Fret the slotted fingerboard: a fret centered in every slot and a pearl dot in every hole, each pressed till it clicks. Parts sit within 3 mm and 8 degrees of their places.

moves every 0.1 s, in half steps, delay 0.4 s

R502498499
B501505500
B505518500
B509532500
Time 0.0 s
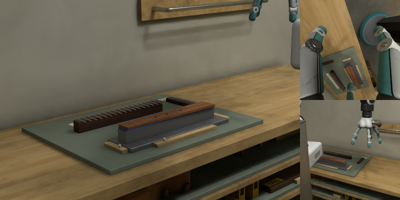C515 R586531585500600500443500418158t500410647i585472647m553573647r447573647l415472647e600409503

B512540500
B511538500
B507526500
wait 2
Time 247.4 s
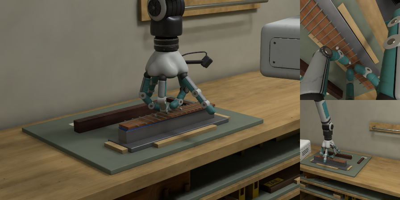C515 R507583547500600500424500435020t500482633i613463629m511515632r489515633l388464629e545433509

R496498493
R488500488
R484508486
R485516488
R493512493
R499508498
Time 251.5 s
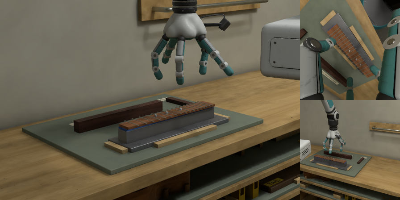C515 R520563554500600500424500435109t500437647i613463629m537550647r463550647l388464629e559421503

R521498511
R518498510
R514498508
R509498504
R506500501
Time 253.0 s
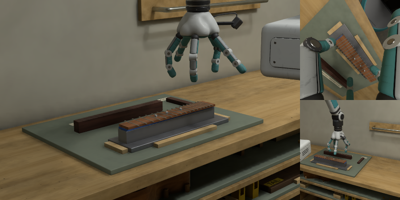C515 R528563560500600500424500435109t500437647i613463629m537550647r463550647l388464629e563421506

hold
hold
hold
hold
hold
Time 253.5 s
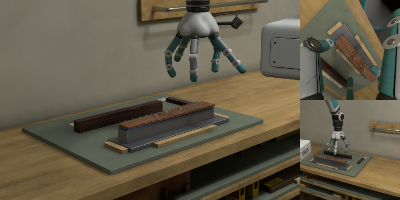C515 R528563560500600500424500435109t500437647i613463629m537550647r463550647l388464629e563421506

done
